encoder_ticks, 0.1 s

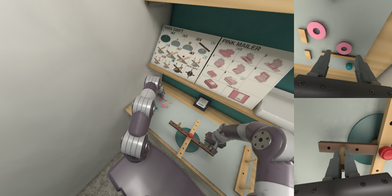R joints -14 22 39 91 0 28 -1, 425 -97 112, 1 0 -100, -27 96 0, 13. L joints 28 58 19 60 16 29 -40, 579 427 65, 30 1 -95, -2 100 0, 57. Torso joints 800. Base. Camera -2 56 813, 47 46 -75, 70 -72 0
1888,2298,2488,3086,2046,2361,2032,13,2363,2703,2266,2727,2232,2375,1593,57,800,0,0,2048

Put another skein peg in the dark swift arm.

1888,2305,2491,3083,2046,2356,2031,0,2362,2704,2264,2725,2231,2377,1595,57,799,0,0,2048
